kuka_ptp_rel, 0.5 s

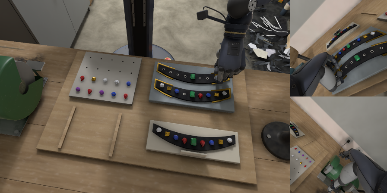R joints 121 65 -75 112 -89 100 -133, 451 -292 343, 0 0 -100, 100 0 0, 96, tips 15 -12 123, 21 106 124, 4 106 125, -13 107 122, -28 104 102. L joints 80 75 -88 129 52 -61 57, 480 270 40, 3 0 -100, -99 12 -3, 2, tips 18 -35 106, 19 -57 108, 7 -45 63, -10 -42 56, -22 -42 51. Torso joints 574. Camera 863 32 585, -50 0 -87, 0 100 0

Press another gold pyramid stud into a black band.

L: PTP_REL {A1 -1.01, A2 -0.08, A3 -0.45, A4 -0.19, A5 -1.37, A6 0.80, A7 0.58}
L: GRIP(0.0)
